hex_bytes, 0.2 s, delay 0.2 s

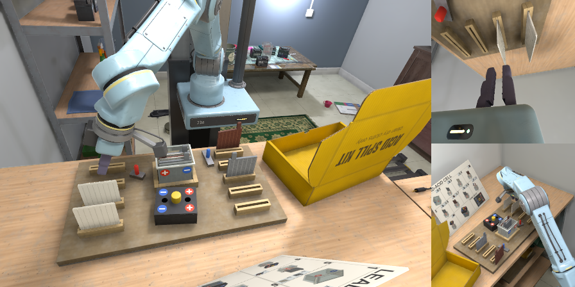R -194 364 348, -35 93 -10, 25 -2 -97, 13. Camera 513, 5 63 77, 100 -8 0

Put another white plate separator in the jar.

7F880F836800800800D1C
